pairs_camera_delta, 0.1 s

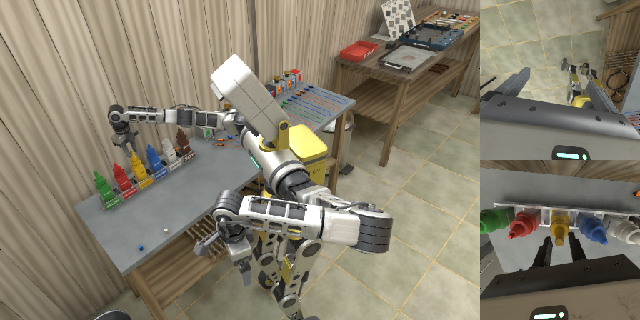R -495 -35 1476, 9 75 65, 49 -61 63, 32. L -6 259 827, 9 75 65, -37 -58 72, 110. Base. Camera 1095, -9 -75 -65

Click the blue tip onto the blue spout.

R: position x=+0 y=-3 z=-3 | L: position x=+0 y=+0 z=+0 | base forward=+0 left=+0 turn_left=+0.0
